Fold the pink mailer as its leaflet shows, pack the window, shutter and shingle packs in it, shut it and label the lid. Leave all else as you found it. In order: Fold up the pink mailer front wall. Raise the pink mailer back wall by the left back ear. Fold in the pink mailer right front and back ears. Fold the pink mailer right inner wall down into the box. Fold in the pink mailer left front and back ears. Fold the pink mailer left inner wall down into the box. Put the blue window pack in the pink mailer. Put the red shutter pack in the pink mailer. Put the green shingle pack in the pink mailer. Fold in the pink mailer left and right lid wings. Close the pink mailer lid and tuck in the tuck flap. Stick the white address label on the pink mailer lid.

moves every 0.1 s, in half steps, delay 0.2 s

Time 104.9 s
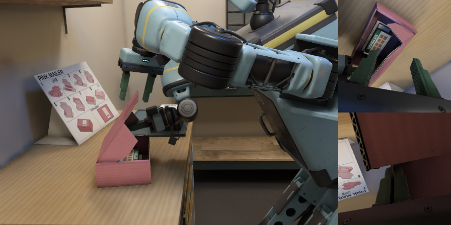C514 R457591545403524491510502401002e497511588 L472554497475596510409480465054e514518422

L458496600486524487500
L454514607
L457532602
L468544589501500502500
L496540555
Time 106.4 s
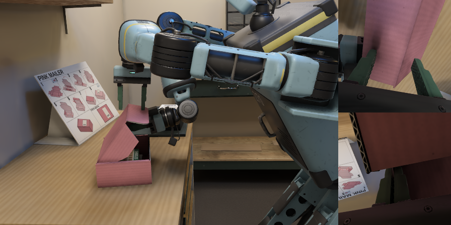C514 R457591545403523490510502401002e497512589 L466571534492600499401492493057e499523462

hold
hold
L493512498501500496500
L489520497500500492500
L484524496499498490500
L484522496500498494493
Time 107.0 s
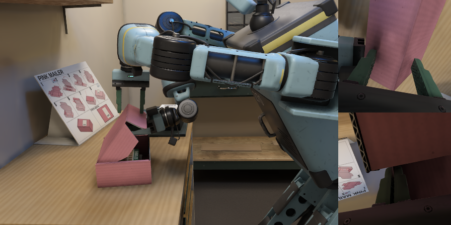C514 R457591545403524490510502401002e497512589 L465573533493600500400493494057e499524463

L484518496500500506500
L485514498499500519485
L485512498499500527500
R500500500499500498522 L487510497499500527500
R492500500 L489508497499498519500
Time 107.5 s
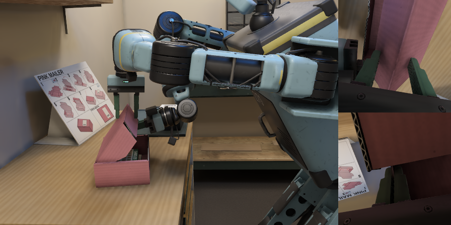C514 R457591545403524491510502400002e497512589 L462577533493600499400492493042e498526463

R489500499499500498500
R506500500500506492500
R532498504500514485500e498504517
R545496505499518482500
R545496505499518480500
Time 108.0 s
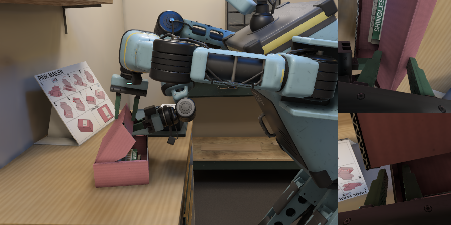C514 R456591545404527493508502400024e497511590 L460578533480598499402480494041e499525461

R544494503499518482500
R541496508501514481500
R526498520507494478500
R509496535510470475500e518476607
R502496545514458474500e527488650
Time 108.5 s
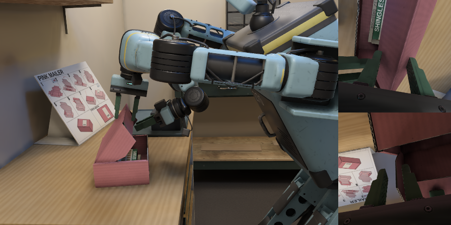C514 R468590547410543508492502400024e497510593 L460578533480598499402480493041e499525461

R502498545514456474500e540496653
R499496542514454476500e555500645
R492494539517452479500e563502630 L499506498499500502500
R484490540520452482500e564506609 L508514498498500515500
R476488535522452488500e559500582 L516526500497500530500
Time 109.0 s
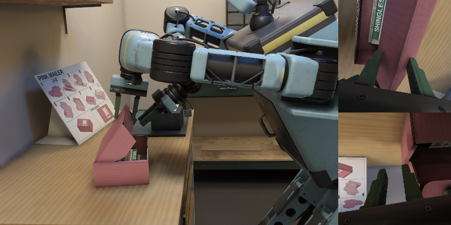C514 R470589557424563485528511405024e506507627 L460578533479598499402479493041e499525461

R468484529521452492500e548496558 L518532499498500538500
R462484529522452496500e539492537 L518534499498500538500
R460482527522452498500e528484521 L515534500497498536500
R463486526522454498500e518470499 L515534500498500533500
R466484521520458499500e512456482 L510534499499500527500
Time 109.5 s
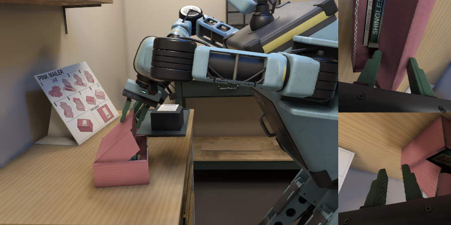C514 R463585567441574468567523429024e520506647 L464583533455589497411455494042e499524459

R470488520518464497500e506468484 L510536499497500521500
R472488518514468498500e501496498 L508534500498500517500
R481492513510478499500 L504526501499500511500
L502512499
hold
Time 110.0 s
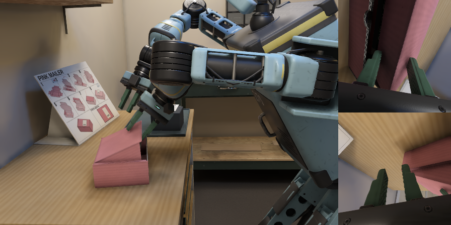C514 R454581573454581463587532462024e523500646 L467592533434575495425434495042e498527462

R502502499500498500500
hold
hold
L498500501502498483500
L499500502504498468509
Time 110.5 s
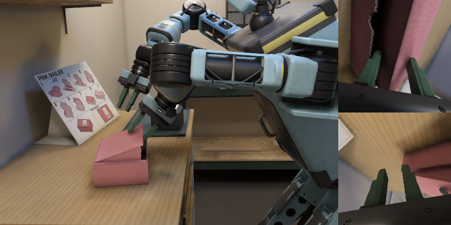C514 R453581574456581462589532467024e523501646 L467593533433574495426433495042e498528462

R500500500 L501500502504498462500
L506502500502500462516
L511502501504500462500
L515502502504500462509
L515506502502500462500
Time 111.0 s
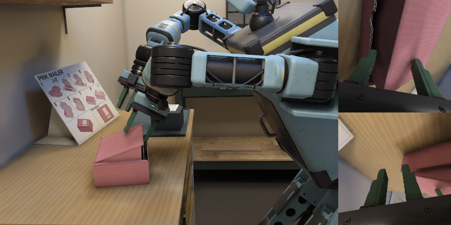C514 R453581574456581462589532467024e523501646 L468593534457590496410457493059e498530459

L515512502503500464500
L513522501501500473500
L508528500502500483500
L506530498501500489500
L504526499500500494500
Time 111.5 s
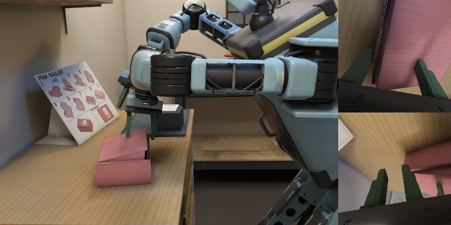C514 R453581574456581462589532467024e523501646 L472595534485599499401485492068e498534460

L502518499499500496500
hold
hold
hold
R521498532507480502505e527538549 L502466499
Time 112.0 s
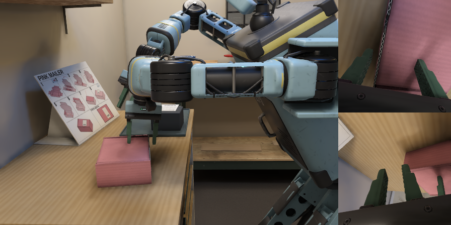C514 R453580574456581462589532467024e523501646 L472599534489599499401489492068e498536460

R544496565513460503509e555578591 L501424496501500498490e503454495
R555496585514450505500e571596597 L493416473508500500500
R555496585515448509505e575592580 L485442442518502497480
R554498579515446510500e577584564 L477474413526502495500
R552496579515446510505e575574550 L471492400530502496485
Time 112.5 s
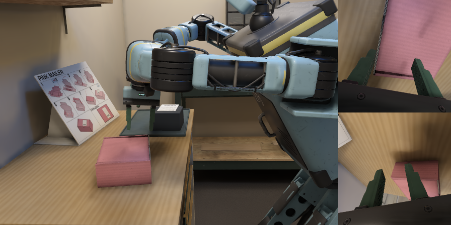C514 R463580590466584458592538500038e537519665 L471584528490599506401491492045e500530451

R555496583513448511500e574562538 L473502399532502496500
R556496587514448513505e576546530 L474502401532502498484
R553496583512448515500 L474502401531502498500
R552496581510448516505 L474502401530502496484
R553496583508448514500 L472502402532502496500
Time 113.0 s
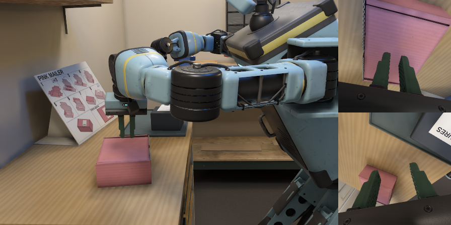C514 R478578612477586455576545547048e558535675 L463583502493594534400496492014e512538420

R553496583506448515504 L473500406530502496500
R551496584505448517500 L483500436520502499500
R553496583503448518505
R553496585501448518500
R550496580501450518500
